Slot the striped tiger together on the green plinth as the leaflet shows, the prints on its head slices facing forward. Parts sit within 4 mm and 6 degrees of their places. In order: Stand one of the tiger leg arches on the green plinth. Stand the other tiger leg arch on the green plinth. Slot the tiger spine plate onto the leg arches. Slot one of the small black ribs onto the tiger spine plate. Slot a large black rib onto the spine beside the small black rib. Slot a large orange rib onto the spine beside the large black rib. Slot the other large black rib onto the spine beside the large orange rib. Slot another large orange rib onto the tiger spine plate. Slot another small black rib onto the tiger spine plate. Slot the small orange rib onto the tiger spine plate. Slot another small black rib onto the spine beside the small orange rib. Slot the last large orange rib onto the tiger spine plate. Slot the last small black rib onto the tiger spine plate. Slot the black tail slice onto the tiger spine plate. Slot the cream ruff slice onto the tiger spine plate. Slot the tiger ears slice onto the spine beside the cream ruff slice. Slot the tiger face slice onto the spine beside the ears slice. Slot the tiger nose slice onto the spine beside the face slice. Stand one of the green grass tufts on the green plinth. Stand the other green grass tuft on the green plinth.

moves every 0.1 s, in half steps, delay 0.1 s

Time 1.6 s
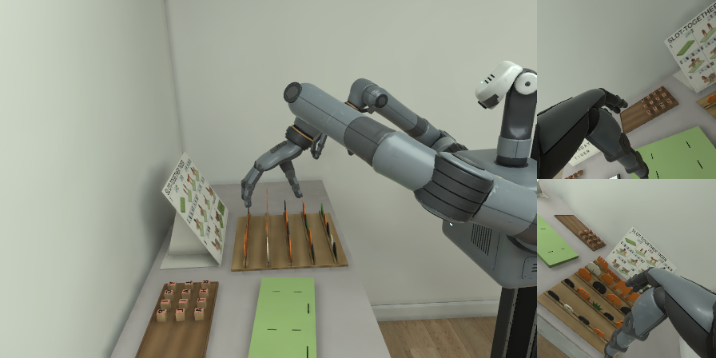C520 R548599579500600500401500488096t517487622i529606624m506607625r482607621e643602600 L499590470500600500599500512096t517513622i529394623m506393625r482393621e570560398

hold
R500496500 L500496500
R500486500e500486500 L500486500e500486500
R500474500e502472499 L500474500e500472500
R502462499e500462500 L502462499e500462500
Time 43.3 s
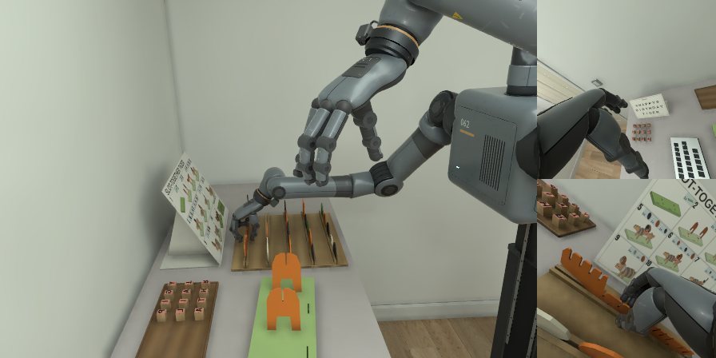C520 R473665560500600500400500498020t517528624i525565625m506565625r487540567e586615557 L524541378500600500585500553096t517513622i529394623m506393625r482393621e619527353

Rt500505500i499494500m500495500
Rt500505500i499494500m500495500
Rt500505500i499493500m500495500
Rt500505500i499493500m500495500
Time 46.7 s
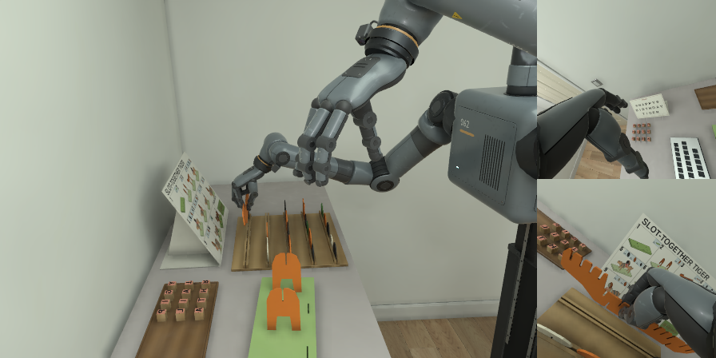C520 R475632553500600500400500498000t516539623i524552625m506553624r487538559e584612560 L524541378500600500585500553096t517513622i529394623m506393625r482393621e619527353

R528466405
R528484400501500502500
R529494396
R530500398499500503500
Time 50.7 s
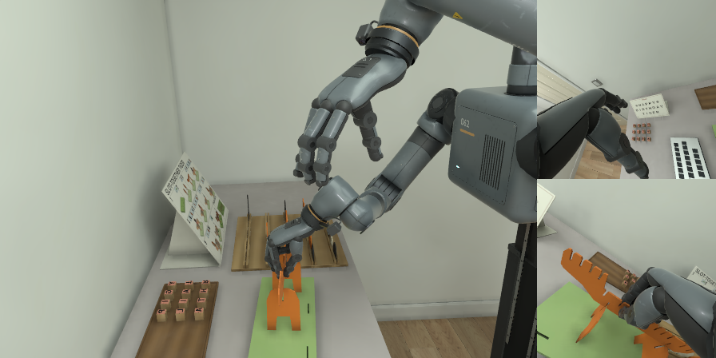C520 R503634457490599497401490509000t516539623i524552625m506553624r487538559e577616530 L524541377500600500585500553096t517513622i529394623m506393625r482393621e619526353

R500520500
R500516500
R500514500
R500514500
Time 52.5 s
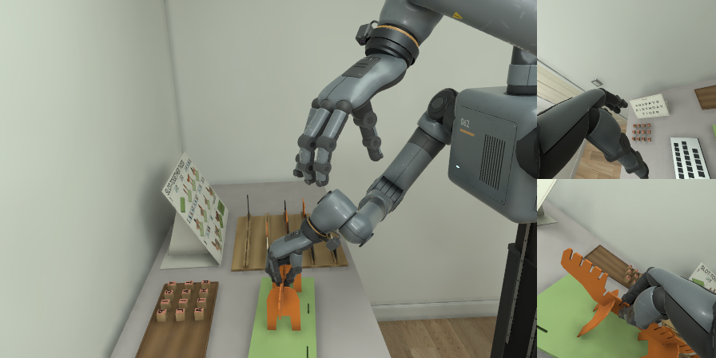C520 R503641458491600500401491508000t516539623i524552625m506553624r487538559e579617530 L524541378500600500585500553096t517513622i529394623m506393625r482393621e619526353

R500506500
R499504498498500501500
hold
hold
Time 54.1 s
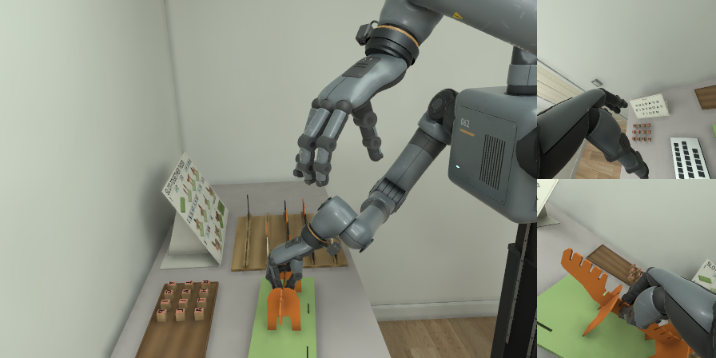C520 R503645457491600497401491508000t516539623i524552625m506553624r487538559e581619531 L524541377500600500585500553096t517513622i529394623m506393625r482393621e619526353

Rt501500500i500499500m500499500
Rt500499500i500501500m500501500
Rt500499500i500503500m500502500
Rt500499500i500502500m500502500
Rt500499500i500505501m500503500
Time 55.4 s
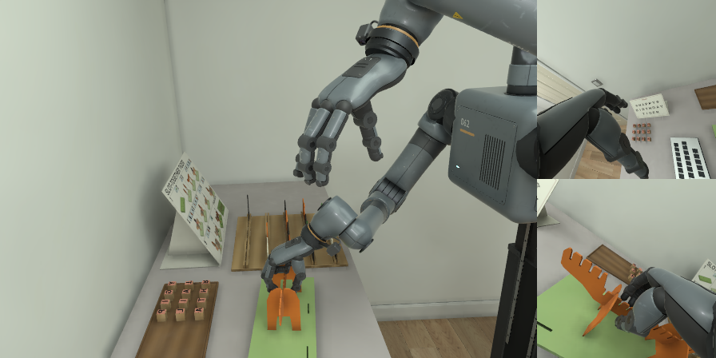C520 R503645457491600497401491508027t516525624i526569625m506568624r487540566e581619531 L524541377500600500585500553096t517513622i529394623m506393625r482393621e619526353

R500456500
R500438500
R500432500
R500436500
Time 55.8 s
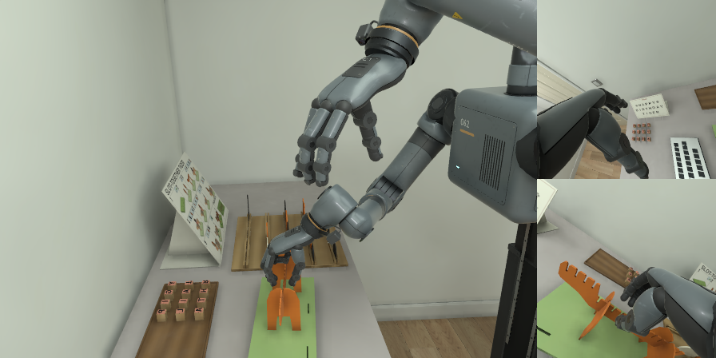C520 R503636457491600497401491508026t516525624i525568625m506568624r487540566e578617531 L524541378500600500585500553096t517513622i529394623m506393625r482393621e619526353

R499452498
hold
R500496500
hold
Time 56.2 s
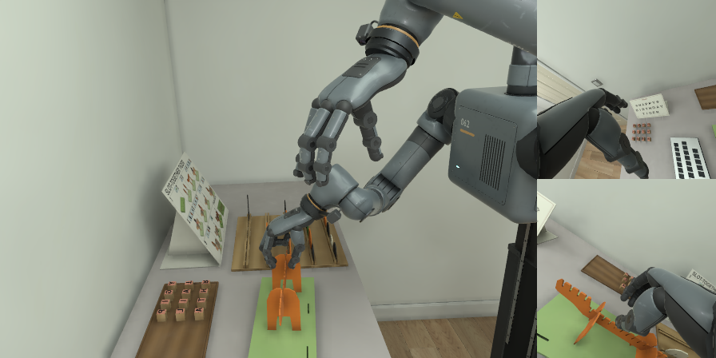C520 R503627457491600497401491508026t516525624i525568625m506568624r487540566e576615529 L524541377500600500585500553096t517513622i529394623m506393625r482393621e619526353

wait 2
Rt500499500i500502501m500501501
Rt500491501i501511502m500507502r500499506
Rt500478501i502522502m500519503r500502526
Rt500469499i503531498m500528501r498529550
Rt501471497m500529499r496555547
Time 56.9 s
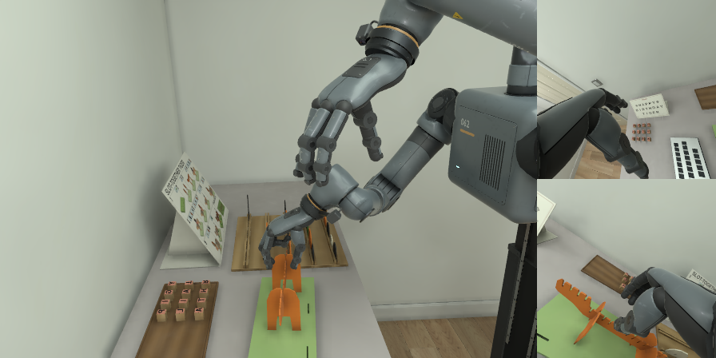C520 R503627457491600497401491508045t516516625i526580627m506576626r487538576e576615528 L524541377500600500585500553096t517513622i529394623m506393625r482393621e619526353

Ri501514497m500520498r495562525
Ri501507499m500511498
Rr499516498
Rr499506499
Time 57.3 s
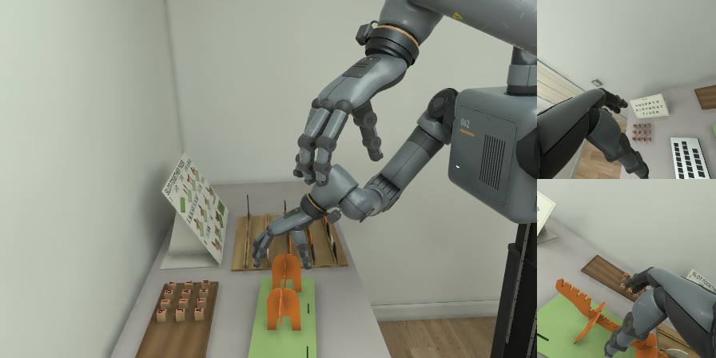C520 R503627457491600497401491508096t517488622i529605624m506605625r483601622e576615528 L524541377500600500585500553096t517513622i529394623m506393625r482393621e619526353

R503502510500498500500t500504501i499491501m500495499r500496499
R506506525500496500500t500510502i499488501m500489500r501489500
R509510546500488500500t499511501i499488500m500488500r501489500e517510551
R510512564500478500500t499513500i499490499m500487500r501488500e523508577
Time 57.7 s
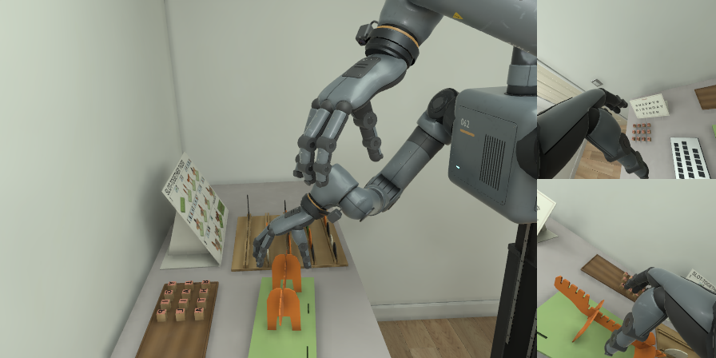C520 R503627459491600497401491506090t517492623i528596625m506601624r483599621e577616531 L524541377500600500585500553096t517513622i529394623m506393625r482393621e619526353

R507510573502468499500t500511500i499489500m500488500r501489500
R503506575502464499500t500511500i499495500m500489500r501490500
R500504571502464499500t500506500i500496500m500495500r500495500
R496504571503464497500t500504500m500497500r500497500
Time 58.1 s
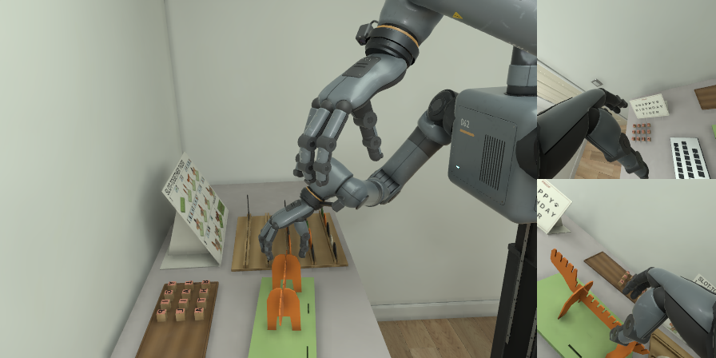C520 R505629474492600496402491485061t517507624i527584625m506586625r484585621e582617548 L524541378500600500585500553096t517513622i529394623m506393625r482393621e619526353

R496502571503464497500t500505500i500496500
R494500571502464499500t500501500i500499500
R496500571502464499500t500504500i500497500m500498500
R502500571502464499500t500499500i500501500m500499500
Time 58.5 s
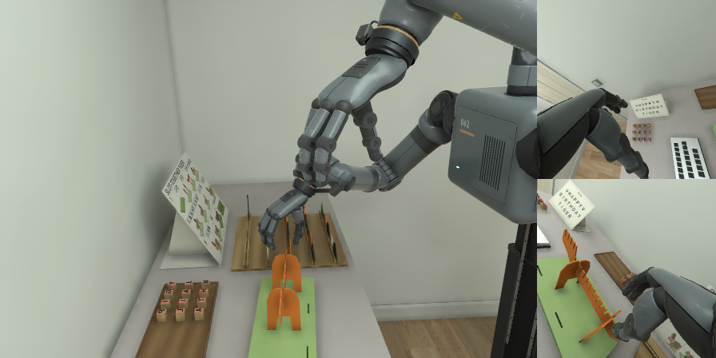C520 R504630489494600496409493458053t517512624i527581625m506583625r484582621e588612564 L524541377500600500585500553096t517513622i529394623m506393625r482393621e619526353

R511500572504464499500
R517500570503464497500
R524502566501462497500
R529502564501462497500
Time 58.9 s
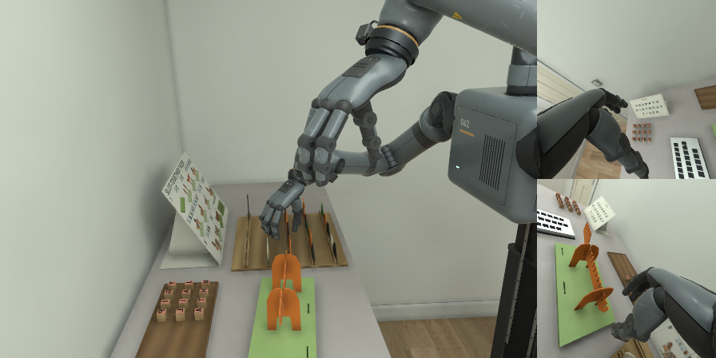C520 R506630505496600496424495435054t517512624i527582625m506582625r484582621e593605577 L524541378500600500585500553096t517513622i529394623m506393625r482393621e619526353

R536502560504464499500
R541502556504464499500
R545508555503464497500
R545514553503464497500
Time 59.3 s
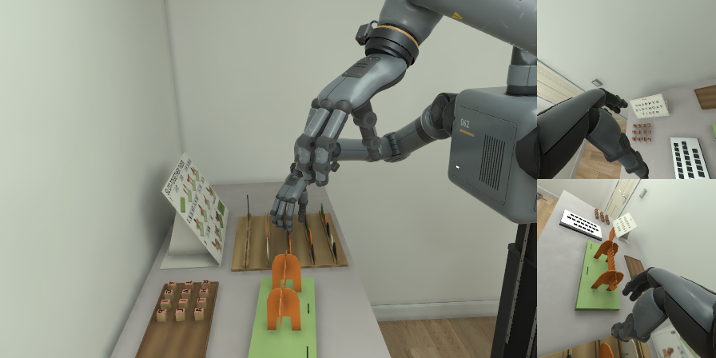C520 R513631518497600497445496417054t517511624i527582625m506582625r484582621e601597587 L524541378500600500585500553096t517513622i529394623m506393625r482393621e619526353

R541526550503464497500
R538538544503462497500
R530552534501464497500
R521566527501468497500
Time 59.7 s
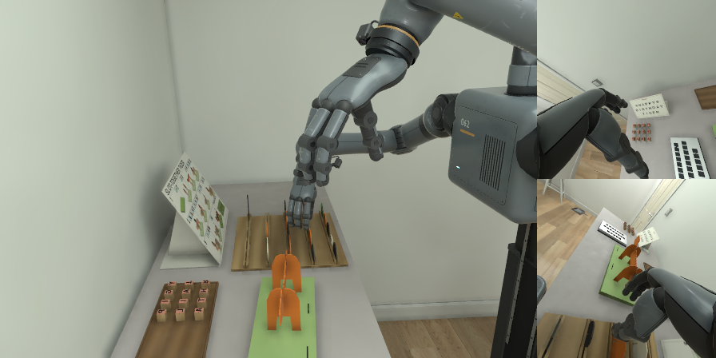C520 R522636529499600499470498405054t517511624i527582625m506582625r484582621e607593592 L524541378500600500585500553096t517513622i529394623m506393625r482393621e619526353

R512566517504478499500
R504550507502488499500
R501528502
R502512499
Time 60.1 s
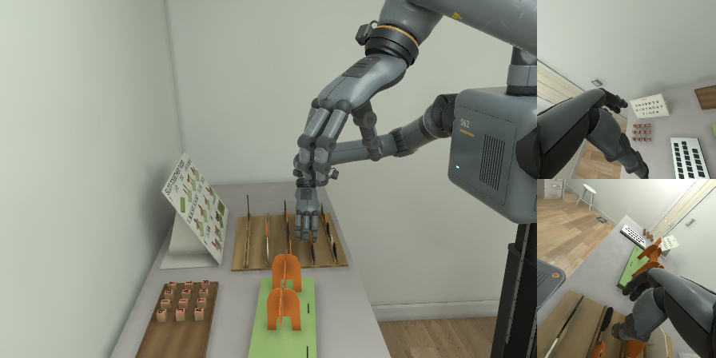C520 R525649533500600499487499401054t517511624i527582625m506582625r484582621e607595590 L524541378500600500585500553096t517513622i529394623m506393625r482393621e619526353

hold
hold
hold
hold
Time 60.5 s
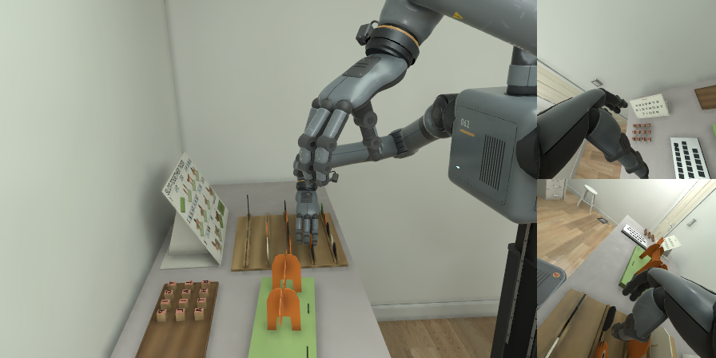C520 R526650533500600499488499401054t517511624i527582625m506582625r484582621e607596590 L524541378500600500585500553096t517513622i529394623m506393625r482393621e619526353

R498514501
R498528501
R498534501
R498534501503500501500
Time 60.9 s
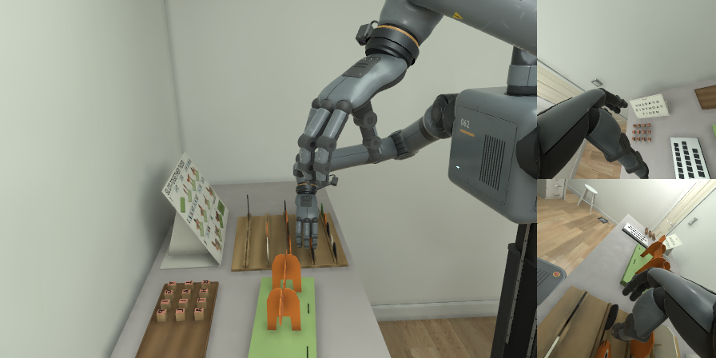C520 R525654533500600499487499401054t517511624i527582625m506582625r484582621e607597589 L524541378500600500585500553096t517513622i529394623m506393625r482393621e619526353

R500534500
R500534500
R500530500
R500524500
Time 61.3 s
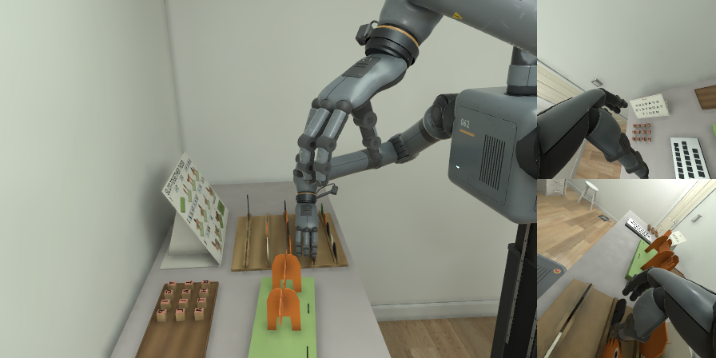C520 R525662533500600500488500401054t517511624i527582625m506582625r484582621e607599587 L524541378500600500585500553096t517513622i529394623m506393625r482393621e619526353

R500512500
R500504500
hold
hold
hold
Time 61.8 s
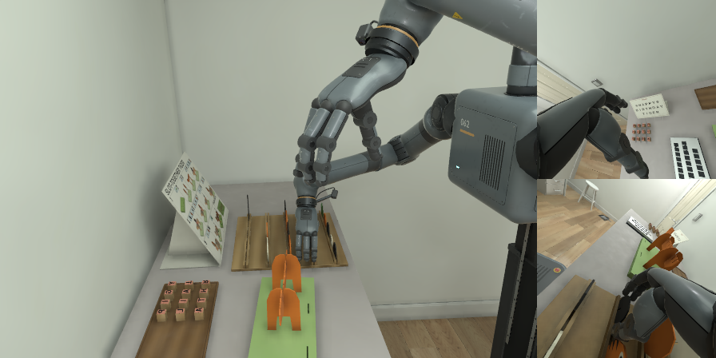C520 R525664533500600500488500401054t517511624i527582625m506582625r484582621e607600587 L524541378500600500585500553096t517513622i529394623m506393625r482393621e619526353

Rt500505500i500495500m500495500r500495500
hold
Rt500505500i500495500m500495500r500495500
Rt500499500i500499500m500499500r500495500
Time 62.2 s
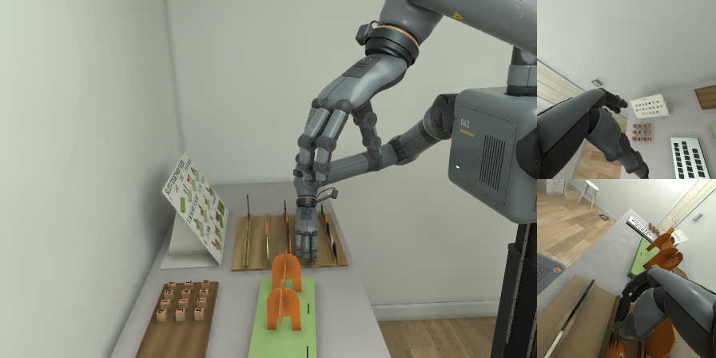C520 R525664533500600500488500401047t517514624i526579625m506578625r485579621e607600587 L524541378500600500585500553096t517513622i529394623m506393625r482393621e619526353

Rt500502500i500499500r500495500
hold
Rt500503500i500498500
Rm500499500r500498500
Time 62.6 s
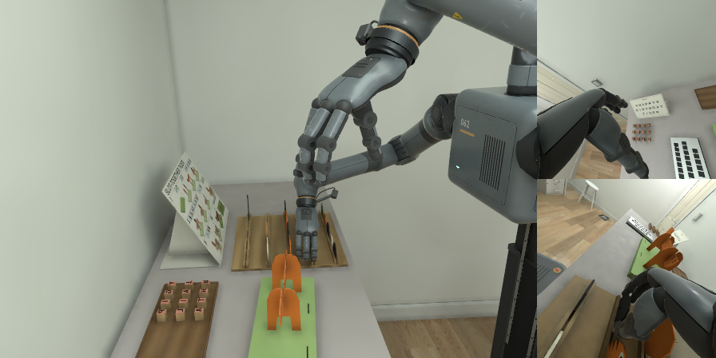C520 R525664533500600500488500401046t517515624i526578625m506577625r485573621e607600587 L524541378500600500585500553096t517513622i529394623m506393625r482393621e619526353

Rt500503500
hold
Ri500497500
Rm500502501r500502500
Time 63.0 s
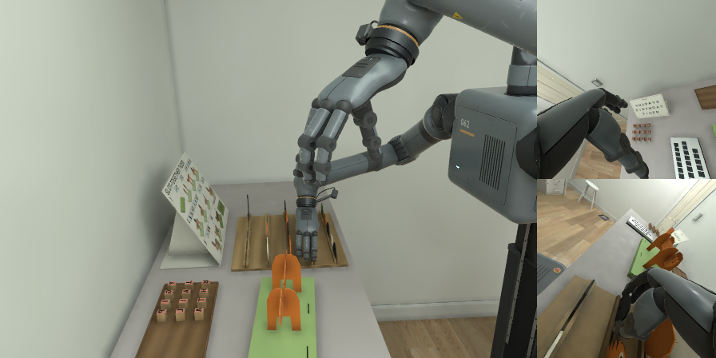C520 R525664533500600500488500401045t516515624i526578625m506576625r485571621e607600587 L524541378500600500585500553096t517513622i529394623m506393625r482393621e619526353

hold
hold
Rm500502501r500502500
Rt501503500
Rm500502500r500502500
Rm500502500r500502500
Rm500502500r500502500
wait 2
R500488500m500514501r499513501
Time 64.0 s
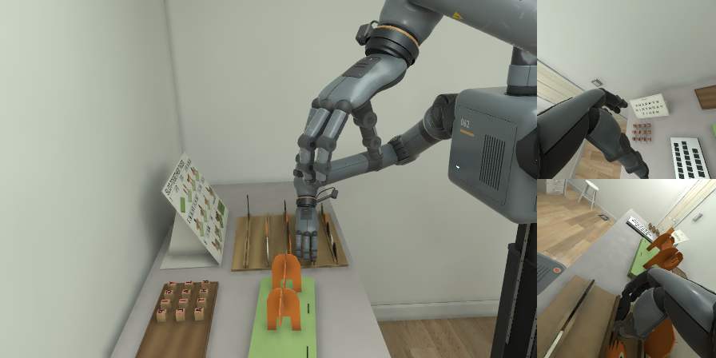C520 R525664533500600500488500401048t517515624i526578625m506581626r485576621e607600587 L524541378500600500585500553096t517513622i529394623m506393625r482393621e619526353

R500472500
R500446500m500514500r499514500
R500424500500502500500m500514499r499514499
R499408496500508500500m500514498r499514498
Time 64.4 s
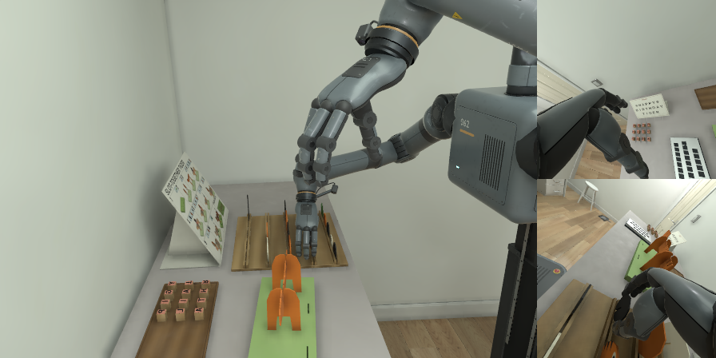C520 R525658533500600500487500401055t517515624i526578625m506595627r484590622e607598588 L524541378500600500585500553096t517513622i529394623m506393625r482393621e619526353

R495400491499518498500m500514497r499513497
R487406487499528498500
R479416482500534500500
R470428474500536500500
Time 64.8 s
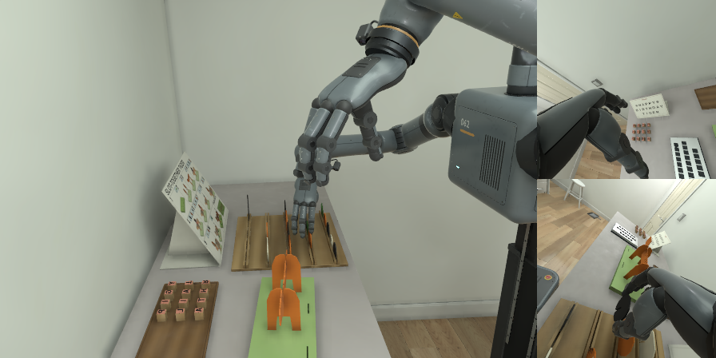C520 R524637531500600501475501403063t517515624i526578625m506612624r482606620e607592592 L524541378500600500585500553096t517513622i529394623m506393625r482393621e619526353

R461436464500536500500
R450448457500536500500
R444462451500536500500
R440476446499538503500
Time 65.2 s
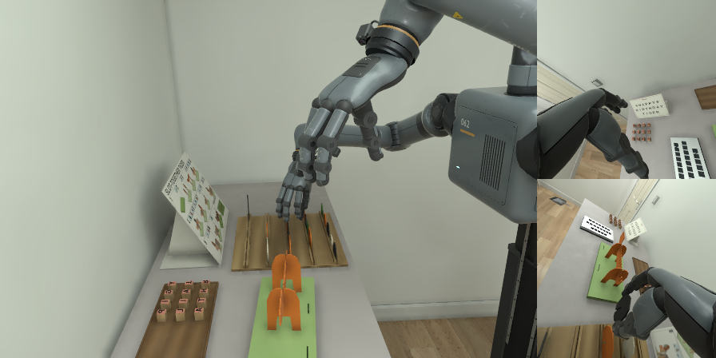C520 R515623524500600501450501414064t517515624i526578625m506613624r482607619e600590591 L524541378500600500585500553096t517513622i529394623m506393625r482393621e619526353

R437488443499538503500
R438496440501538502500
R442500437500538500500
R449502433500536500500
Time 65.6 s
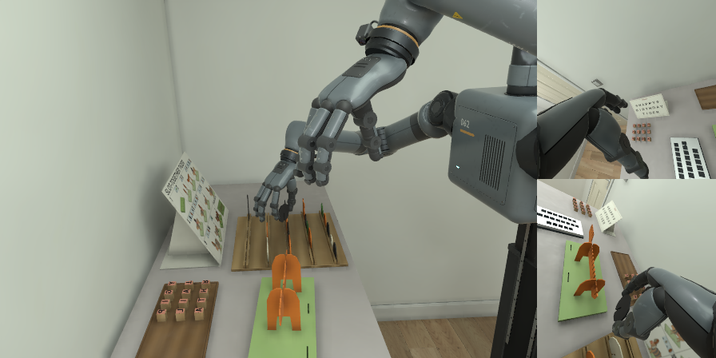C520 R502620512500600501427501431064t517515624i526578625m506613624r482607619e587593583 L524541378500600500585500553096t517513622i529394623m506393625r482393621e619526353

R457502428501536502500
R468502420501536502500
R477502417501536502500
R489502415501538502500
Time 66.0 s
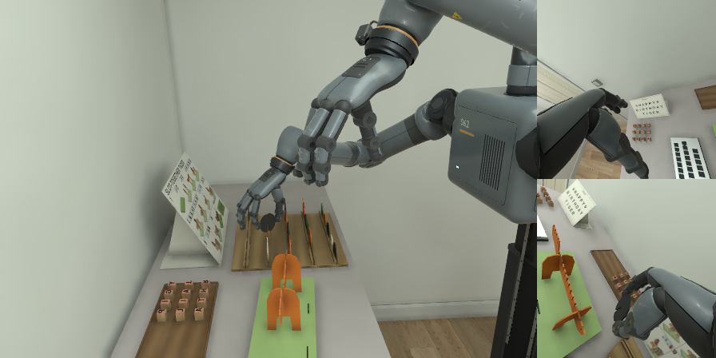C520 R492620496501600501411501454064t517515624i526578625m506613624r482607619e574597569 L524541378500600500585500553096t517513622i529394623m506393625r482393621e619526353

R500502416501538502500
R510502415501536502500
R519502416500536500500
R525502416500536500500
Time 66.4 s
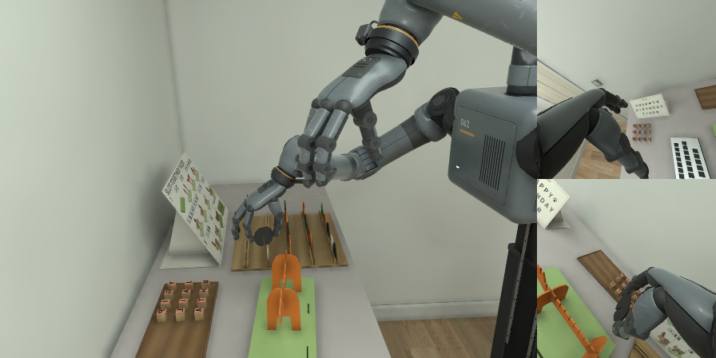C520 R492620478500600502402501480064t517515624i526578625m506613624r482607619e566600552 L524541377500600500585500553096t517513622i529394623m506393625r482393621e619526353

R526502418501536502500
R528504417501536502500
R528506419500534500500
R527512422500526500500
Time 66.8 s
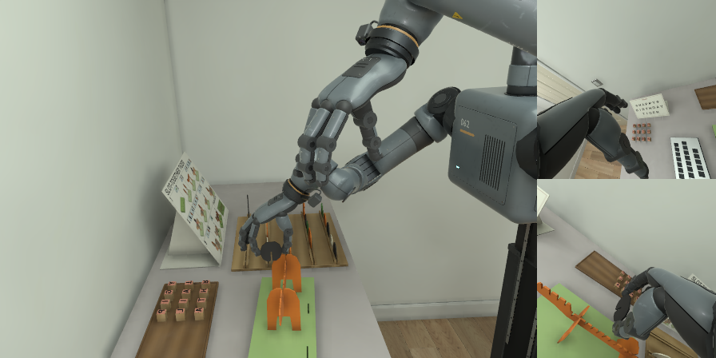C520 R497621460500600502400500508064t517515624i526578625m506613624r482607619e562602534 L524541377500600500585500553096t517513622i529394623m506393625r482393621e619526353

R523522434500516500500e493486446
R515536462500508500500e490486482
R505548490e499498503
R499542503
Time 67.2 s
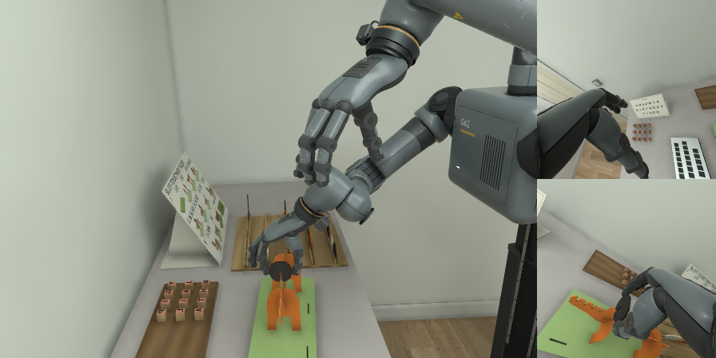C520 R502625446501600503402500522064t517515624i526578625m506613624r482607619e561600521 L524541377500600500585500553096t517513622i529394623m506393625r482393621e619526353

R499530503
hold
R502504499
hold
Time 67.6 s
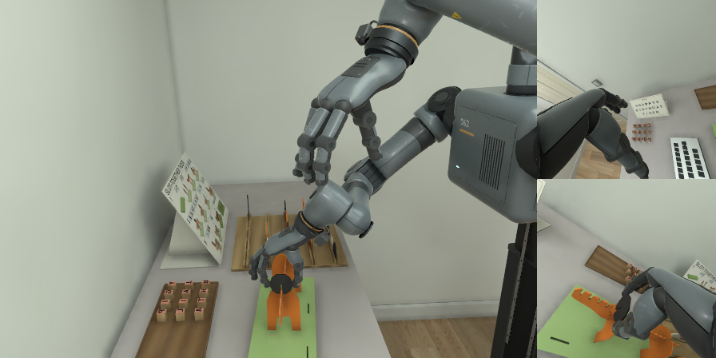C520 R502632446501600502403500522064t517515624i526578625m506613624r482607619e562601522 L524541378500600500585500553096t517513622i529394623m506393625r482393621e619526353

hold
hold
R501504502498502501500
R502510499
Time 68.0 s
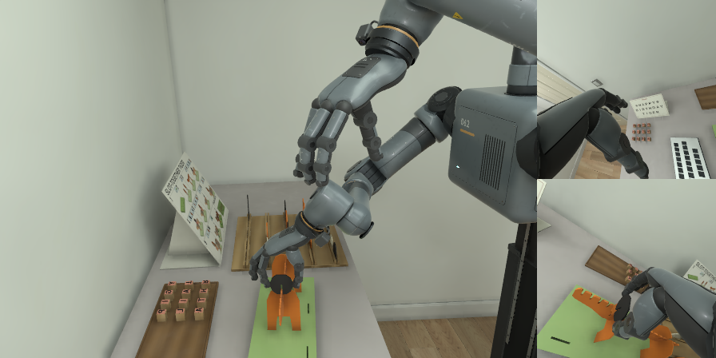C520 R502632446501600502402500522064t517515624i526578625m506613624r482607619e562601522 L524541377500600500585500553096t517513622i529394623m506393625r482393621e619526353

R502516499
R502520499
R501522502
R500522500
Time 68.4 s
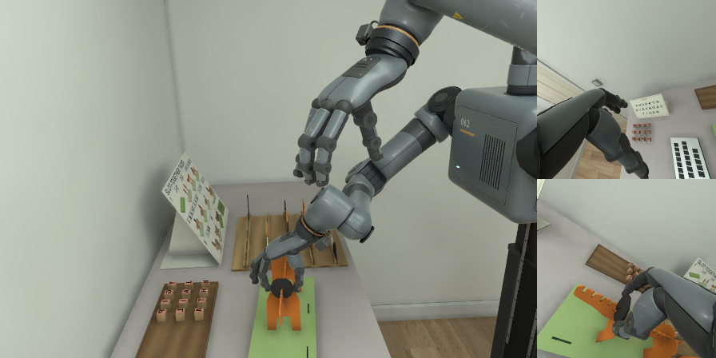C520 R503635446500600502403500523064t517515624i526578625m506613624r482607619e563603522 L524541377500600500585500553096t517513622i529394623m506393625r482393621e619526353

R500520500
R500520500
R501522502
R501522502
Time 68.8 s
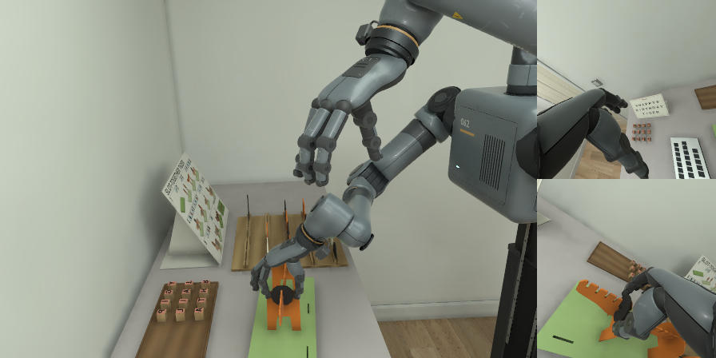C520 R503640446501600501403500523064t517515624i526578625m506613624r482607619e564604523 L524541378500600500585500553096t517513622i529394623m506393625r482393621e619526353

R500520500
R500518500
R500514500
R500508500
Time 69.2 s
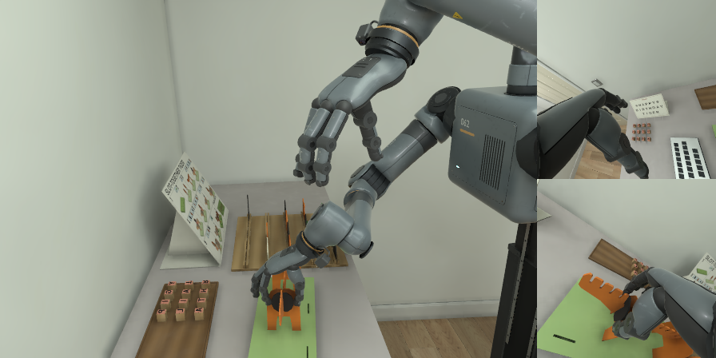C520 R503644446500600501403500523064t517515624i526578625m506613624r482607619e565605523 L524541377500600500585500553096t517513622i529394623m506393625r482393621e619526353

hold
hold
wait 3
Rt500501500i500499500m500501500r500502500
Rt500501500i500500501m500499500r500499500
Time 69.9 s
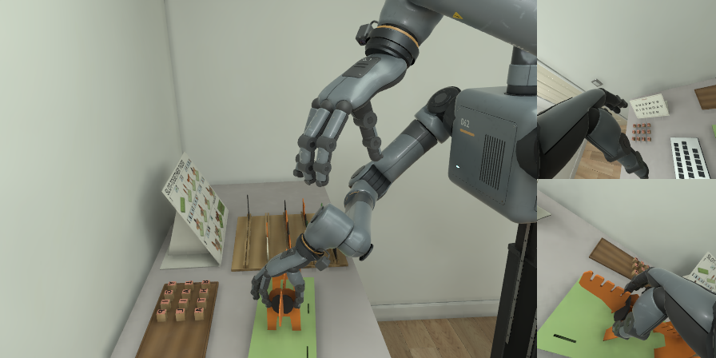C520 R503645446500600501403500523064t517515624i526578625m506613624r482607619e565605522 L524541377500600500585500553096t517513622i529394623m506393625r482393621e619526353

Rt500499500i500501500m500499500r500501500
Rt500498500i500502500r500501500
Rt500497500i500502499m500501500r500503500
Rt500497500i500503500r500503500
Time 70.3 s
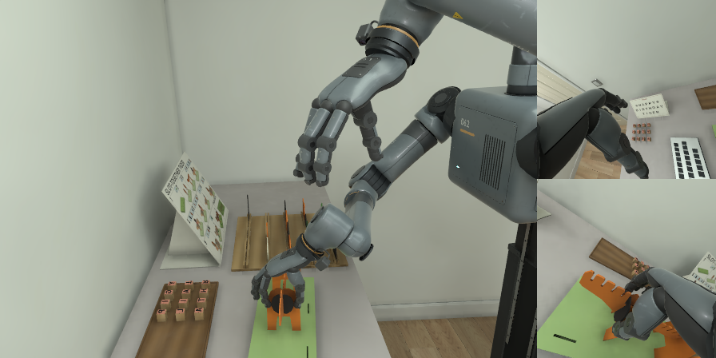C520 R503646446500600501403500523066t517514624i527580625m506613624r482609619e565605522 L524541377500600500585500553096t517513622i529394623m506393625r482393621e619526353

Rt500485500i501513500m500498500r500501501
Rt500485500i502516500m500496501r500498501
Rt500488499m500495500r500497501
Rm500496500r500497501
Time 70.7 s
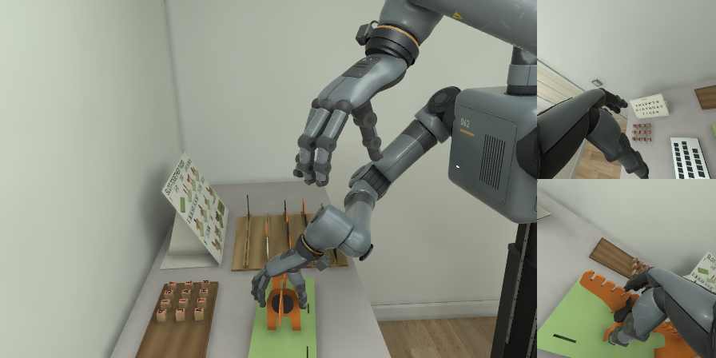C520 R502646446500600501403500523086t517500624i528594625m506610624r482609620e565605522 L524541377500600500585500553096t517513622i529394623m506393625r482393621e619526353

Rt500497500m500498500
Rr500497501
R500492500r500496500
R501478502r500496500
R501458502m500498500r500496500e487488504
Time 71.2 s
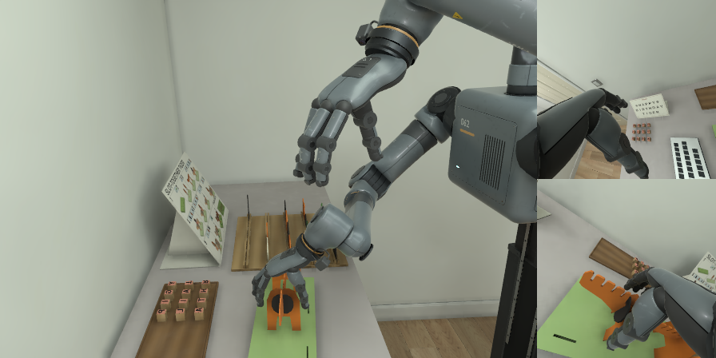C520 R502645446500600501403500523090t516496624i528597625m506608624r482605621e565605522 L524541377500600500585500553096t517513622i529394623m506393625r482393621e619526353

R501438502m500497500r500496500e482482504
R501432516500496500500m500496500r500496500e486484515
R503438541500488500500m500496501r500496500
R503456566500480500500m500496501
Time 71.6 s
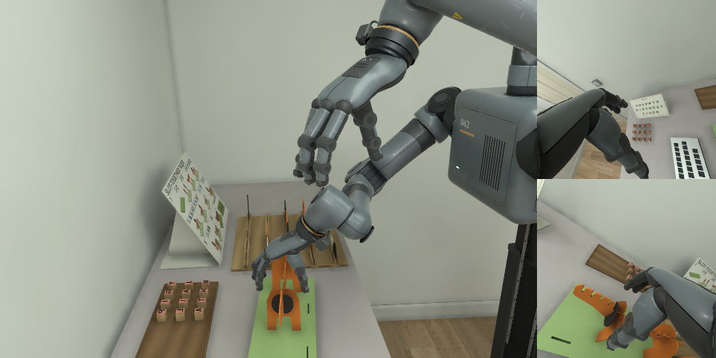C520 R503633447500600501402500522089t516496624i528597625m506605624r483600621e562602524 L524541377500600500585500553096t517513622i529394623m506393625r482393621e619526353

R503474581500470500500m500496500
R505488587500466500500m500496500
R505496587500464500500m500497500e527496607
R505500585499462498500m500498500
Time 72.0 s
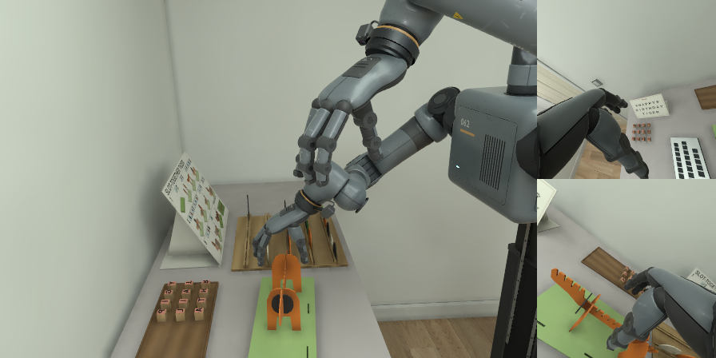C520 R503627464499600501400499502086t516496624i528597625m506600625r483598621e565603543 L524541378500600500585500553096t517513622i529394623m506393625r482393621e619526353

R504502583499462498500
R505502585500464500500
R505504585500464500500
R505504585500464500500
